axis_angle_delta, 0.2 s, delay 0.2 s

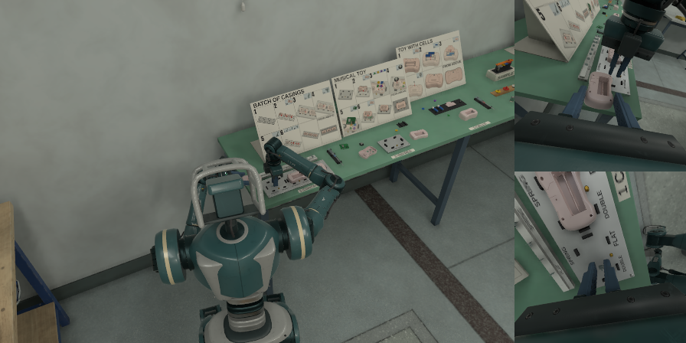R 512 -238 854, 0 0 -100, -100 -8 0, 14. L 521 -105 897, 22 -86 -47, -97 -25 0, 49. Base. Camera -866 30 2242, 72 -10 -68, -19 -98 -6

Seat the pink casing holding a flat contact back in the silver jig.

right position: 0.1 -0.2 -1.0; rotation: -0.56 -0.02 0.83 1.3
left position: 0.0 0.0 0.0; gripper: 4.3
